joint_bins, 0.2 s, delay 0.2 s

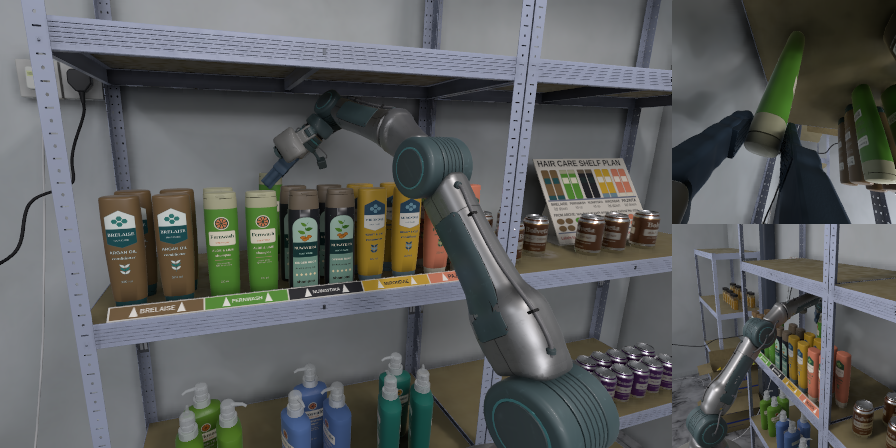R joints -13 33 45 37 79 -58, 686 295 1225, 22 65 -73, -95 32 0, 39. Torso joints 43. Base. Camera -299 404 1333, 93 -28 -22, -28 -96 1

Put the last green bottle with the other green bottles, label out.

123 115 150 130 123 116 82 128 128 128 128
